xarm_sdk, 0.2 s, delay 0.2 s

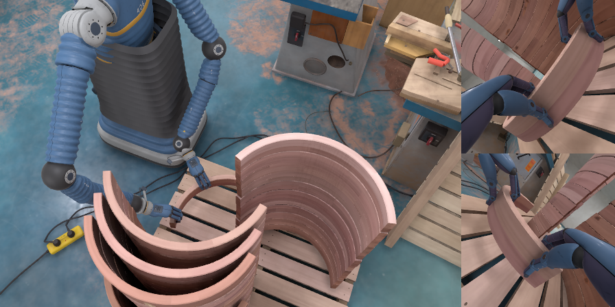R 413 -524 128, 33 10 -94, 90 25 34, 24, tips 15 24 145, 23 64 142, 6 62 142, -10 62 138. L 472 -321 128, 46 -22 -86, -66 56 -50, 27, tips 14 -18 144, 23 -58 142, 6 -61 143, -10 -67 138. Camera 969 -1101 2172, -19 43 -88, 92 38 -1
right.set_servo_cartesian([412.9, -524.0, 127.5, 159.9, -0.5, 105.9])
right.set_gripper_position(172)
right.move_thumb(14.8, 24.1, 144.9)
right.move_index(22.8, 63.6, 142.3)
right.move_middle(6.1, 61.7, 142.4)
right.move_ring(-10.0, 61.6, 137.5)
left.set_servo_cartesian([472.1, -320.9, 127.8, -149.9, 6.4, -126.3])
left.set_gripper_position(196)
left.move_thumb(13.8, -17.6, 144.3)
left.move_index(23.4, -57.9, 141.9)
left.move_middle(5.8, -60.9, 142.9)
left.move_ring(-10.5, -67.3, 137.8)

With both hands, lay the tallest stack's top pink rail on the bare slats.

right.set_servo_cartesian([416.2, -521.5, 71.9, 159.4, -0.1, 105.4])
right.set_gripper_position(61)
right.move_thumb(17.0, 53.8, 142.2)
right.move_index(21.1, 47.7, 136.2)
right.move_middle(5.9, 51.4, 138.0)
right.move_ring(-10.0, 55.8, 135.4)
left.set_servo_cartesian([469.8, -323.2, 74.0, -149.1, 6.6, -126.6])
left.set_gripper_position(82)
left.move_thumb(20.3, -51.9, 142.6)
left.move_index(21.4, -45.5, 136.9)
left.move_middle(6.0, -51.7, 138.3)
left.move_ring(-10.4, -63.0, 136.3)
